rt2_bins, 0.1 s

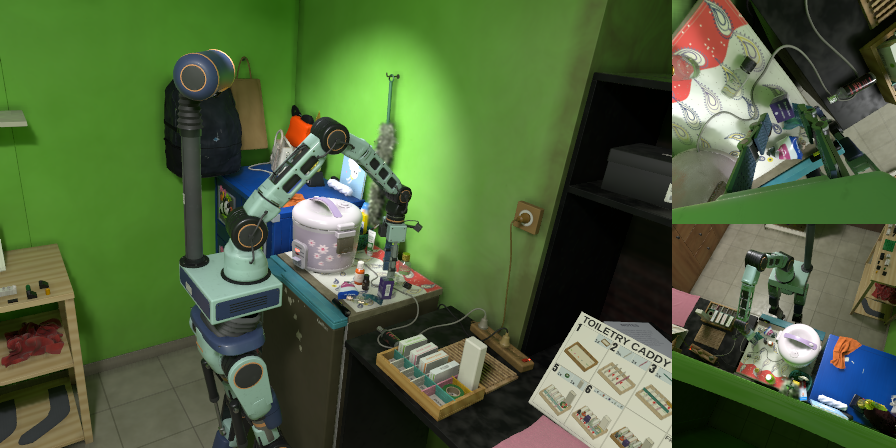R 548 -66 119, 0 -1 -100, -42 -91 1, 49. Base. Camera -550 -1229 920, 55 75 -38, 82 -56 8

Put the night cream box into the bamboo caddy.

0 128 128 127 128 128 128 164 128 128 128
